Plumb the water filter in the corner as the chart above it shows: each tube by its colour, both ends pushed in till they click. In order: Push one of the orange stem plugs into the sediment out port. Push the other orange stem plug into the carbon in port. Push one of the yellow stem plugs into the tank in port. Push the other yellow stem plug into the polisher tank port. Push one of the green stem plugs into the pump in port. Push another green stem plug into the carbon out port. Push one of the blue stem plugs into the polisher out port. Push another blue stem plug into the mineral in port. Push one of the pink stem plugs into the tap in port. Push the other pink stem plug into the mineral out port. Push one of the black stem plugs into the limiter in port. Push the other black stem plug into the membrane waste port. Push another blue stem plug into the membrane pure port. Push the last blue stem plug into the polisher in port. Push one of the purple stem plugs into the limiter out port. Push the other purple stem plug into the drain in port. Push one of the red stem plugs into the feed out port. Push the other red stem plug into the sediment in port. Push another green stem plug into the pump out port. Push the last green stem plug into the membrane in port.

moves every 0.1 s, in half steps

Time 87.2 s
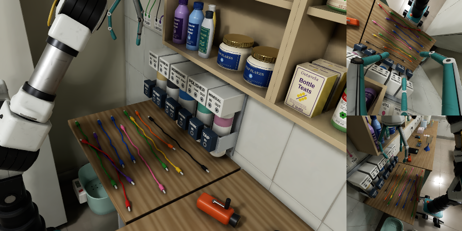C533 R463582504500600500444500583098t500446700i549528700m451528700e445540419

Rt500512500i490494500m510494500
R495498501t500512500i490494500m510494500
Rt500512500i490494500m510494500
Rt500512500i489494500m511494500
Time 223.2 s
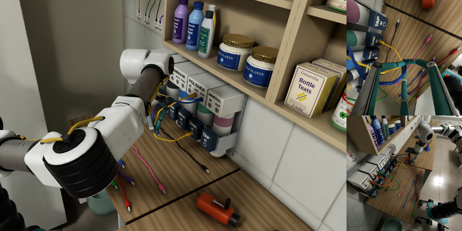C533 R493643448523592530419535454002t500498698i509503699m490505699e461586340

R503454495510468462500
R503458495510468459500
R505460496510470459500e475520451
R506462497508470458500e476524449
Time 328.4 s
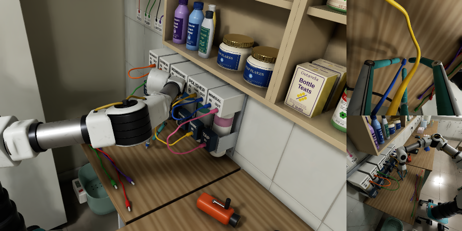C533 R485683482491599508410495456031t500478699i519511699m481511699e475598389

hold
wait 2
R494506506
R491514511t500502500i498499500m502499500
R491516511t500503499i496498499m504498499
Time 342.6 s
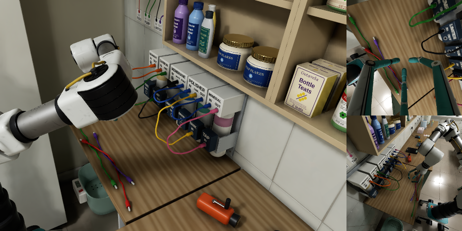C533 R450652479524594525592486463030t500479700i519511700m482511700e466573380

R457524510485452505500
R457524510488450505500
R457524510490450506500
R457524510490450506500e513526514
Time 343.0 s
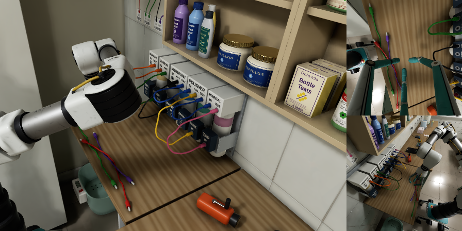C533 R443657480515596523599487490030t500479700i519511700m482511700e468577383

R457524510492452507500
R456524512492452507500
R456526512493450508500
R456526512494450506500
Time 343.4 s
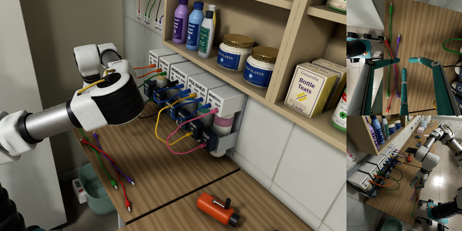C533 R436661482505598521598491517030t500479700i519511700m482511700e470581387

R455526511496450507500
R454526512496450507500
R452528511498450508500e510536522
R451530513499450509500e511538520
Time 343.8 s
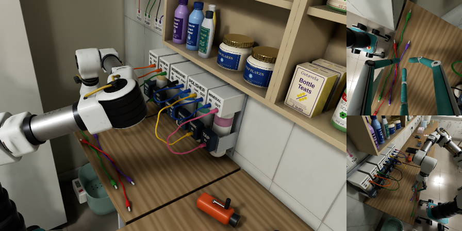C533 R428666484496598519590495544030t500479700i519511700m482511700e472586392

R449532512499450509500e510536522
R449532512502450508500
R448536514502450508500
R450542515504450509500
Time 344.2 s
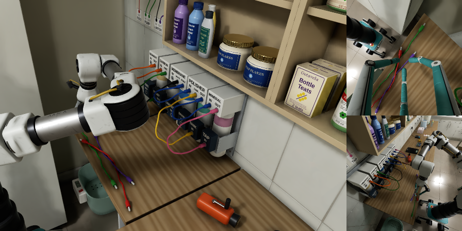C533 R420671485487598517575499566030t500479700i519511700m482511700e473592396

R452548516504452509500
R456552516504454509500
R460554516503466506500
R470550515502478504500
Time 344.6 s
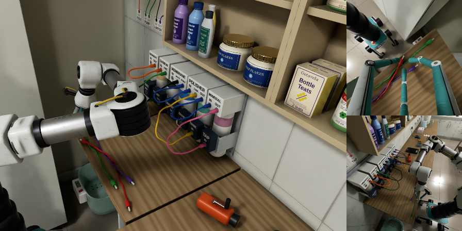C533 R413679488478596514556501583030t500479700i519511700m482511700e474600402

R480538511503488502500
R487522506
R492510502
R495502501500500500500
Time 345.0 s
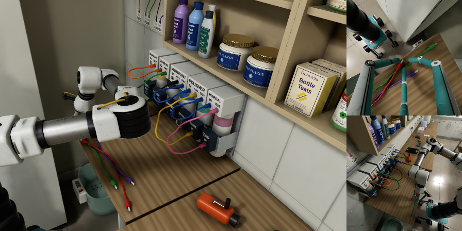C533 R410684489476596514551500586030t500479700i519511700m482511700e474604404

R496500500
hold
hold
R483508513
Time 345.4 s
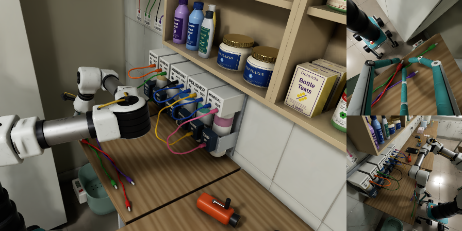C533 R410684489476596514552500586030t500479700i519511700m482511700e474604404

R469518526500498500500e490502538
R463532532500496500500e489512547
R469538530
R487538523500496500500
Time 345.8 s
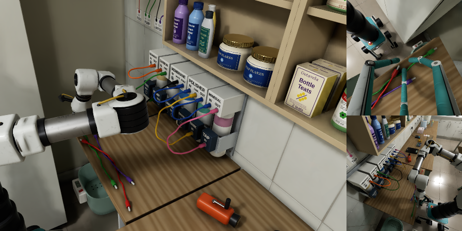C533 R406689494476596514550500586030t500479700i519511700m482511700e473605411

R505532519
R521518519501496498500
R530502520
R526480511
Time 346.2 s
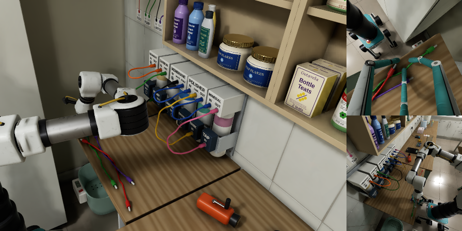C533 R409692497476596513549500587030t500479700i519511700m482510700e473608413

R519462495
R519458472500500500500
R523464451
R527476444e516490433
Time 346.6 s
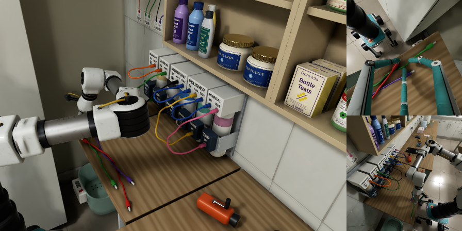C533 R413686492476596514549500587030t500479700i519511700m482510700e474606407

R525482448e514494436
R517488463e509492452
R508492479e505496471
hold
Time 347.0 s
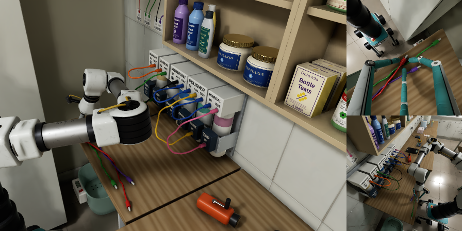C533 R416685486476596514549500587030t500479700i519511700m482510700e475605399

R498498496
hold
hold
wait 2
R480506514497502494500t500501500i499499500m501500500
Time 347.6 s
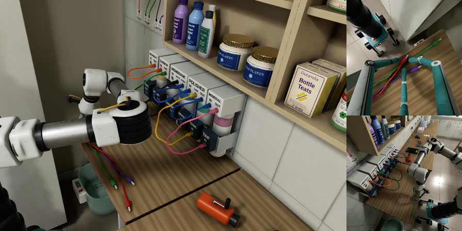C533 R416685486476596513549500587030t500479700i519511700m482510700e475604399

R462516526493504489500
R447526536491506483500
R446532538489508482500
R461538528
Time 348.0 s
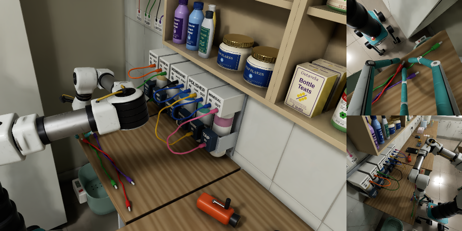C533 R409689491484598509551501586028t500480700i518510700m483510700e472602411

R477542517496504491500
R490532506
R497518501
R502506497
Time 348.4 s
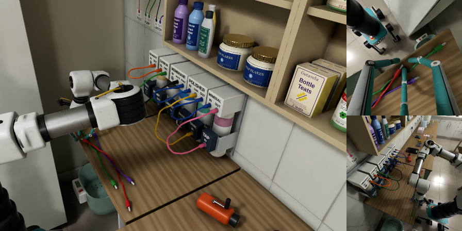C533 R408694492487599508552500585028t500480700i518510700m483510699e470603417

R508502493m499500500
R515502490
R519500488
R522500485m496500501
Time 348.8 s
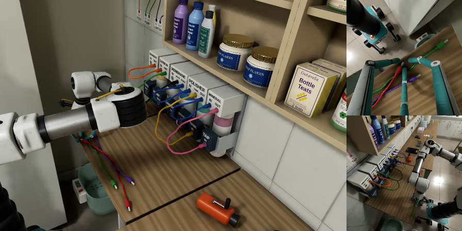C533 R411694491487599508552500585026t500480700i518510700m485510699e471603415

R522500485
R521500487m495501502
R520500486
R515502490m494501502e507500481
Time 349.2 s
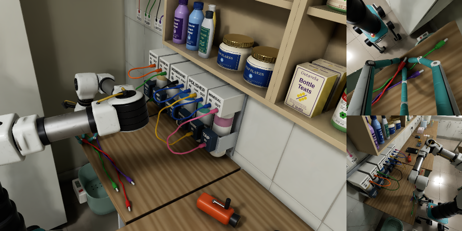C533 R414694488487599508552500585026t500480700i518510700m485509699e473604411

R511502493e504498486
Rm492502502
hold
Rm491503502
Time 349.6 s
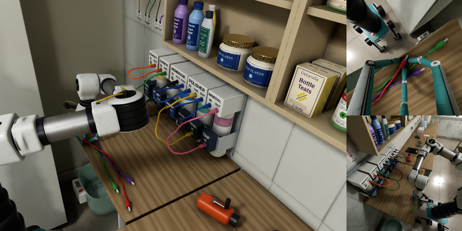C533 R415694488487599508552500585026t500480700i518510700m485509699e473603409

Rt500501500i499500500m495501502
Rt500505498i494497498m503497499
Rt500511497i487493496m511493497
Rt500519493i477486490m522487491
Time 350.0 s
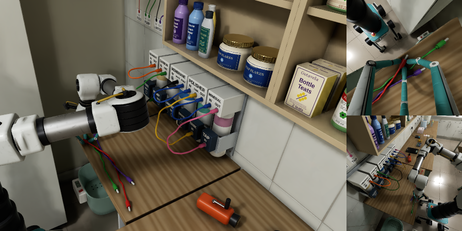C533 R416694488487599508552500585014t500484698i509507697m490507698e473603409

Rt500528489i468480483m533480483
Rt500530487i471480483m529479482
Rt500531487i471480484m529479483
hold
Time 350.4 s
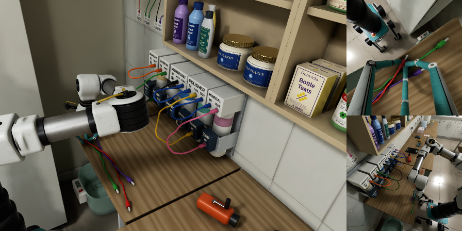C533 R415694488487599508552500585007t500485698i504506695m496507696e473603409

hold
R497482501500504500500i472479483m529479482
R501466503500508500500
R508458507500516500500
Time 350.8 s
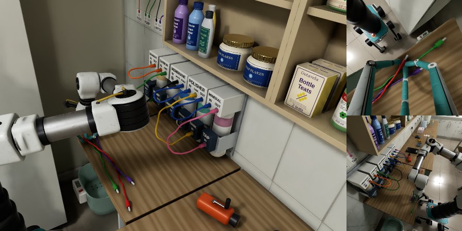C533 R416692488487599509554500584007t500485698i504506696m496507696e473602409

R517464510498524499500
R529476517498530499500
R538486522498534499500
R543494525498536499500
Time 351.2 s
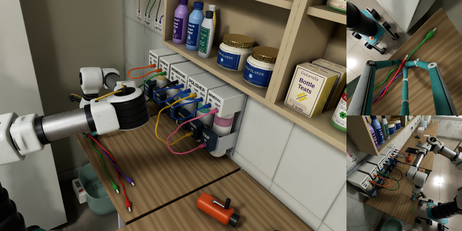C533 R421688491488599510567500574007t500485698i504506696m496507696e473600408

R545498526499538497500
R543498525499538497500
R542498524499540497500e498490499
R540498523501540498500e498492499
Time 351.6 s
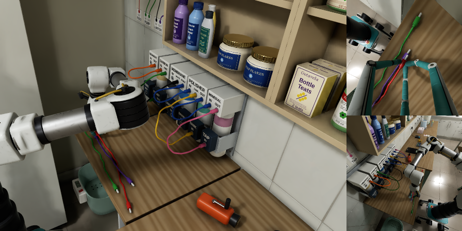C533 R428688494491599511581500558007t500485698i504506696m496507696e473599408

R542498524501540498500e497490501
R541498526501538498500
R542498527501538498500
R542498527500538500500
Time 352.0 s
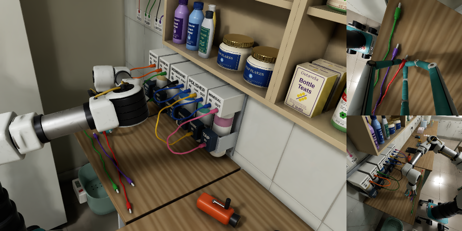C533 R435688498494599513592500540007t500485698i504506696m496507696e472597408

R545498526502538501500
R543500525503538499500
R540504523503536499500
R531510518503530499500
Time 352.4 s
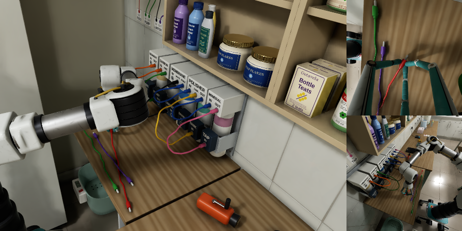C533 R443688502497599515598500521007t500485698i504506696m496507696e472598409

R521518512503524499500
R510528506500518500500
R505534503500512500500
R499528502
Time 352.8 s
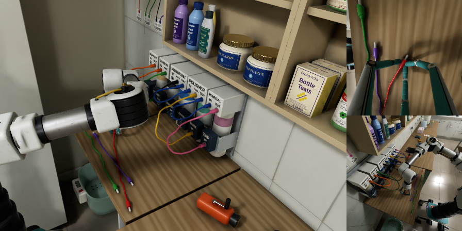C533 R445693503498599516599500511007t500485698i504506696m496507696e472600410

hold
hold
hold
hold
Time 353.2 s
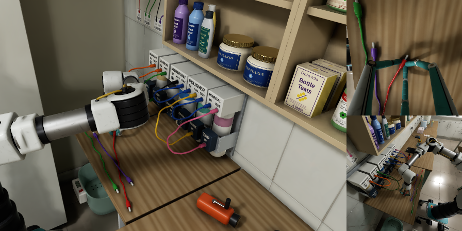C533 R445694503498599516599500510007t500485698i504506696m496507696e472601410

Rt500516495i485489493m515489493
R497498501t500499500i500500501m500500501
Ri501500500m499500500
Rt500499500i501500500m499500500
